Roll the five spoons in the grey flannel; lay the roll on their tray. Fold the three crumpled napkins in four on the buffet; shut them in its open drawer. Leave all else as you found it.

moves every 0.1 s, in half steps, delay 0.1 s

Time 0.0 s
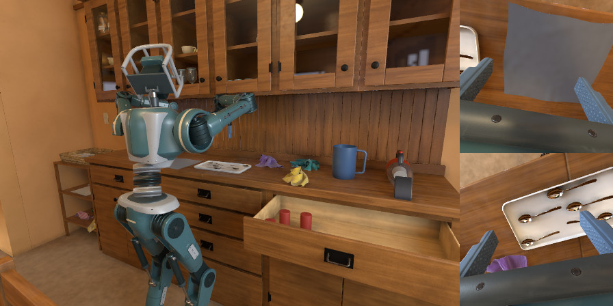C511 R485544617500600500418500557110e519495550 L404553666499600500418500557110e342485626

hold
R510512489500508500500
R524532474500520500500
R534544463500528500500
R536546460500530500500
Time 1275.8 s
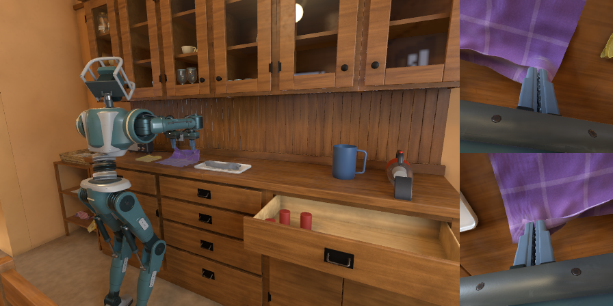C511 R430576696505600508415500552002e447521619 L389576720505599509415500552002e312521701

hold
hold
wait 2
R496502494499500502500 L497502496497500501500
R493504487496500503500 L491504491495500502500
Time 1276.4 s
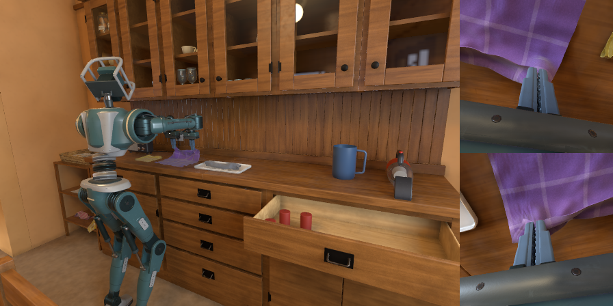C511 R430576696505599509415500552002e447521619 L389576720505599509415499552002e313521701

R488506479494500504500 L484506483491500504500
R483508471491500504500 L479508476490502506500
R479512467493500505500 L477512470491502504500
R476514463494500504500 L477514466494500504500
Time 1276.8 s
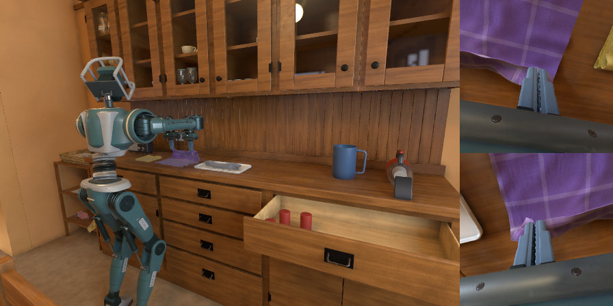C511 R426578691502600504415500552002e448521618 L386578716502600503415500553002e311522702

R476516463494502504500 L476514463496500503500
R476516463 L475514465496500503500e475504505
R475516465 L475516465e475500505
R477516466 L477516466
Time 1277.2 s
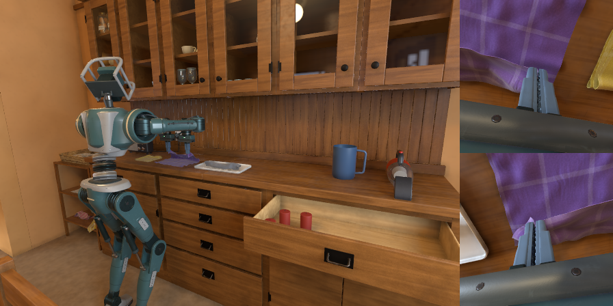C511 R421581683500600501415500553002e451523615 L380581708500600500415500553002e306523703

R477518466 L477518466
R477518466 L477518466
R477520466 L477520466
R479520467499500502500 L479520467
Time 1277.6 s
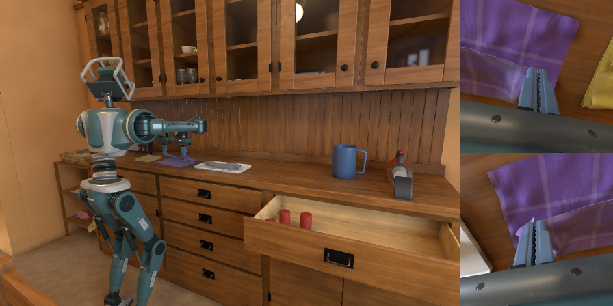C511 R416585676500600501415500553002e453525611 L375585700500600500415500553002e301525704

R479520467e506504487 L479520467
R479520467e505504489 L479520467
R479520467e504506491 L479520467
R479522467 L478522469
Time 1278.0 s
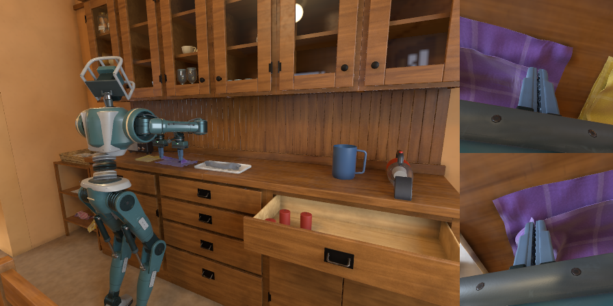C511 R411589668500600500415500553002e455527608 L371589693500600500415500553002e297527704

R481520470 L480518470
R482518473 L483518471
R488514480 L488514480
R491510487 L492510489
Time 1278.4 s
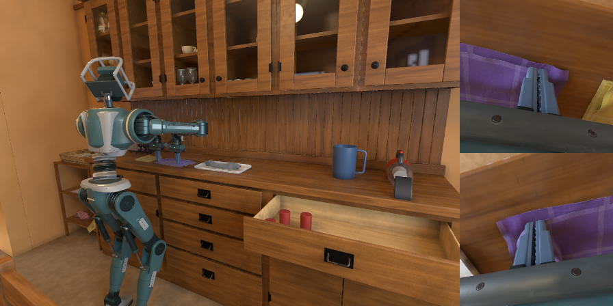C511 R407593662500600500415500553002e456529606 L367593687500600500415500553002e294529704

L496504494
hold
hold
hold
R500502500 L499504502500502500500
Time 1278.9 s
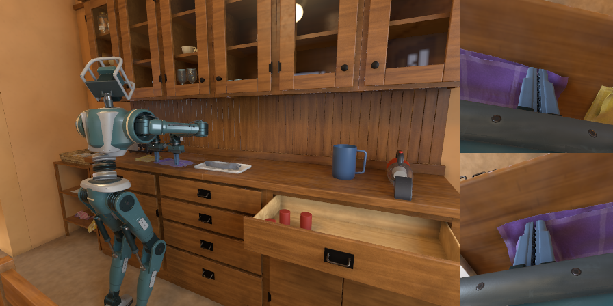C511 R406594661500600500415500553002e456529605 L366594686500600500415500553002e293530704

R499506497500502500500 L499508502500504500500
R499508497 L499510502
R499506497501502498500 L501508503500502500500
R501504498
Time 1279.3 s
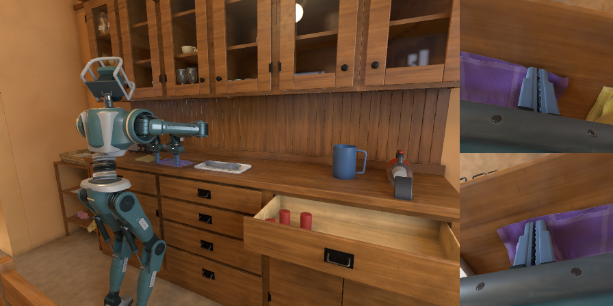C511 R406595661500600500416500554002e456530605 L366595686500600500416500554002e293531704

L500502500
hold
hold
R501500498500502500510 L499500502500500500510
R503500499500502500518 L496500503500500500518
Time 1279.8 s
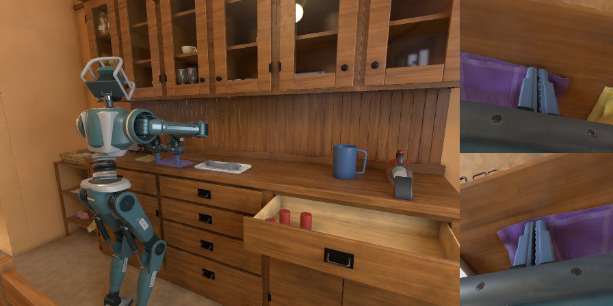C511 R406596661501600501416500554002e456530605 L366596686500600500416500555002e293531704

R504500497 L496500504
R506500496500500500514 L494500504500500500513
R507500495 L494500504
R507500495500498500508 L493500505500500500508
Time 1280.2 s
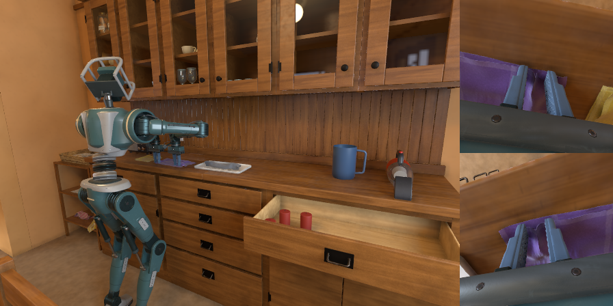C511 R407596660501600501417500555027e456530604 L365596687500600500416500555028e292531704

R507500495 L493500505
R507500495500500500508 L493500505500500500508
R507500495 L493500505
R507500495500500500509 L493500505500500500508
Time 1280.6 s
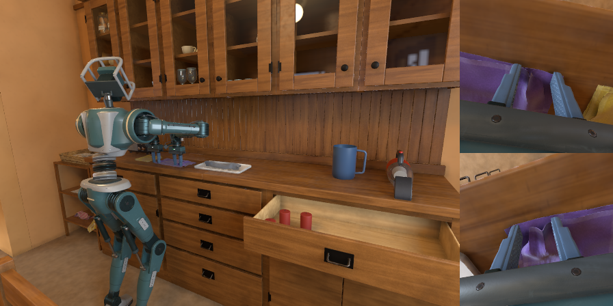C511 R409596659501600501416500555043e457530602 L363596688500600500416500555044e290531704

R507500495 L491500504
R509500496 L491500504
R509500496 L493500505
R506500496 L493500505
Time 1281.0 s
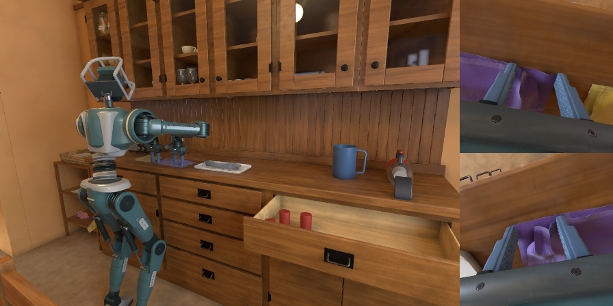C511 R410596658501600501416500554052e458530601 L361596689500600500416500555052e288531704

R504500497
hold
hold
hold
R500496500 L500496500500500500503
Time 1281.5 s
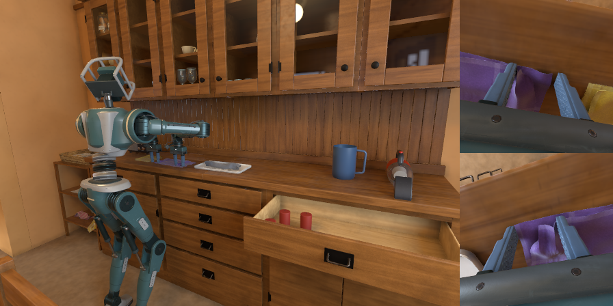C511 R411596657500600501416500555052e459530600 L360596690500600500416500555052e287531704

R499492502500500500494 L503490499500500500496
R499484502 L503484499
R496478503500500500494 L504478497
R492470507 L504472497
